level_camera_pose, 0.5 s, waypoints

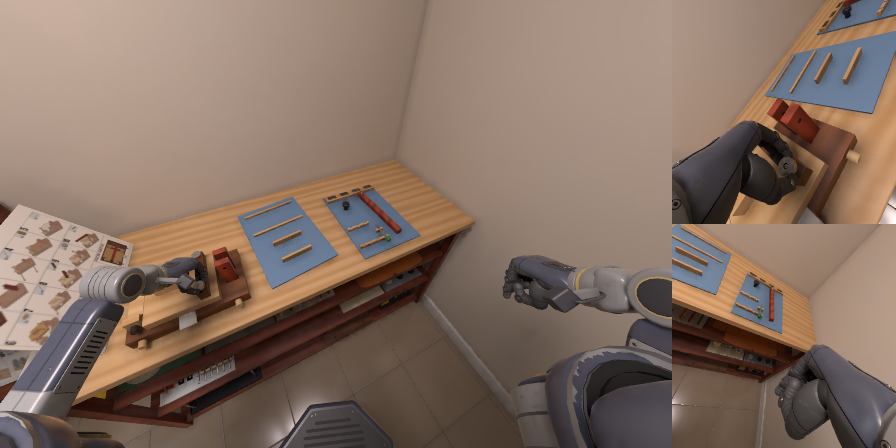R 365 441 224, 0 100 -1, -9 1 100, 0, tips 21 44 80, 17 48 124, 6 44 75, -10 40 66, -22 38 59. L -395 582 323, 0 100 0, 0 0 -100, 19, tips 16 -30 124, 23 -65 125, 6 -64 125, -10 -41 57, -21 -41 52. Base. Camera 702, 0 71 70, 100 0 0
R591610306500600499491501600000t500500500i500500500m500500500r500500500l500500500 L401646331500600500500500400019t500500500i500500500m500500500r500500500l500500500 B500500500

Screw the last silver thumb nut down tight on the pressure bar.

Rt500499500m500500499r500499500 L401646331501600500415500447004t500488497i500507498m500505498r500499499l500499499
